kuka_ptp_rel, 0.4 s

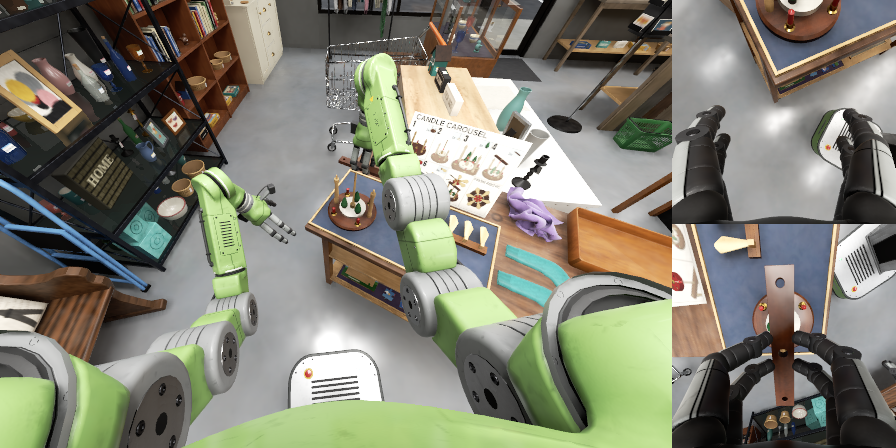R joints -5 43 54 16 117 151 -23, 651 -151 264, -1 -1 -100, -82 58 0, 19, tips 18 -19 146, 18 16 146, -18 17 146, -18 -19 146. L joints 7 24 -1 104 144 153 153, 561 143 128, 19 -42 -89, -88 -47 3, 126, tips 18 74 147, 18 -74 147, -18 -74 147, -18 74 147. Torso joints 767. Base. Camera 107 -7 743, 57 -6 -82, -10 -100 0

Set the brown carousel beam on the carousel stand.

R: PTP_REL {A1 -1.99, A2 5.03, A3 -10.80, A4 3.69, A5 3.25, A6 -4.40, A7 5.81}
R: GRIP(4.8)
L: PTP_REL {A1 0.00, A2 -0.10, A3 0.05, A4 0.13, A5 -0.08, A6 0.11, A7 -0.06}
